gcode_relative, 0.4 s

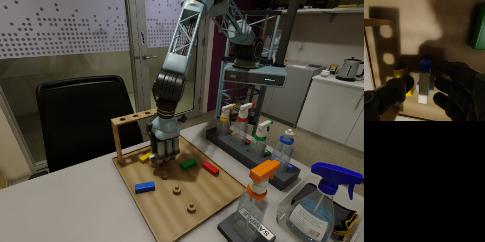R 809 -250 61, -1 -19 -98, 58 80 -16, 32, tips 0 -29 176, 30 26 178, 0 27 178, -30 27 178. Base. Camera 1329 19 508, -84 -29 -47, -33 94 2

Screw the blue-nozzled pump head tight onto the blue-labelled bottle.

G91 G1 X-0.1 Y-0.1 Z-0.5 A0.0 B0.0 C0.0 S19.9
M100 (thumb) 0.0 6.3 0.0
M100 (index) 0.0 -7.5 -0.3
M100 (middle) 0.0 -6.2 0.0
M100 (ring) 0.0 -6.5 0.0
